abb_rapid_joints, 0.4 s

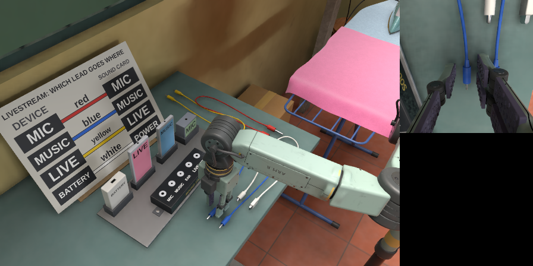R joints -111 104 85 84 77 96 105, 438 525 32, -1 0 -100, -98 -19 1, 27. Torso joints 574. Base. Camera 61 892 810, 55 -45 -71, -63 -78 1
MoveAbsJ [-111.2,104.2,85.5,84.1,76.6,96.0,104.9], vmax, fine, tool0;
g_MoveTo 27.5;
Set_torso [574.3];
Set_base [0.0,0.0,0.0];

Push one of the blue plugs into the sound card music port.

MoveAbsJ [-111.5,102.9,86.6,84.9,77.7,94.7,104.6], vmax, fine, tool0;
